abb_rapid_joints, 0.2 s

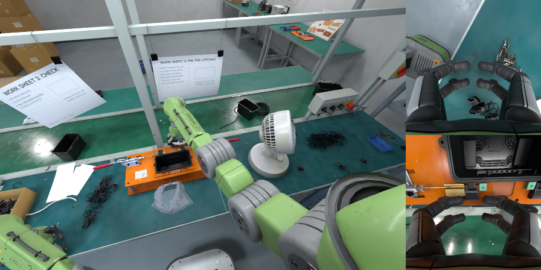R joints -16 41 32 20 37 -113 -37, 650 -37 865, 1 0 -100, 0 100 0, 30, tips 18 -23 131, 18 23 130, -18 23 131, -18 -23 131. L joints 51 -10 48 61 43 -123 -156, 337 516 765, 0 -1 -100, 85 53 -1, 12, tips 18 14 130, 18 -14 130, -18 -14 130, -18 14 130. Torso joints 695. Base. Head -14 49. Camera 110 -17 1539, 64 -16 -75, -25 -97 0
T_ROB_R: MoveAbsJ [-15.8,40.9,32.1,19.7,36.7,-112.7,-37.0], vmax, fine, tool0;
T_ROB_R: g_MoveTo 30.1;
T_ROB_R: Set_thumb [18.4,-23.3,130.7];
T_ROB_R: Set_index [18.4,22.9,130.3];
T_ROB_R: Set_middle [-18.4,22.7,130.7];
T_ROB_R: Set_ring [-18.4,-22.9,130.6];
T_ROB_L: MoveAbsJ [51.3,-10.2,48.1,61.2,43.2,-123.4,-156.5], vmax, fine, tool0;
T_ROB_L: g_MoveTo 11.7;
T_ROB_L: Set_thumb [18.4,14.2,130.2];
T_ROB_L: Set_index [18.4,-13.6,130.2];
T_ROB_L: Set_middle [-18.4,-14.1,130.3];
T_ROB_L: Set_ring [-18.4,14.1,130.1];
Set_torso [695.2];
Set_base [0.0,0.0,0.0];
Set_head [-14.3,48.7];

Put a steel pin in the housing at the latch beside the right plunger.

T_ROB_R: MoveAbsJ [-15.8,40.8,32.2,19.8,36.7,-112.8,-37.1], vmax, fine, tool0;
T_ROB_R: g_MoveTo 30.3;
T_ROB_R: Set_thumb [18.4,-23.2,130.5];
T_ROB_R: Set_index [18.4,23.0,130.2];
T_ROB_R: Set_middle [-18.4,23.0,130.8];
T_ROB_R: Set_ring [-18.4,-22.6,130.9];
T_ROB_L: MoveAbsJ [51.7,-9.2,45.5,60.8,41.1,-120.1,-158.9], vmax, fine, tool0;
T_ROB_L: g_MoveTo 11.5;
T_ROB_L: Set_thumb [18.4,13.8,129.9];
T_ROB_L: Set_index [18.4,-13.7,130.1];
T_ROB_L: Set_middle [-18.4,-14.3,130.1];
T_ROB_L: Set_ring [-18.4,14.3,130.2];
Set_base [0.1,0.1,0.0];
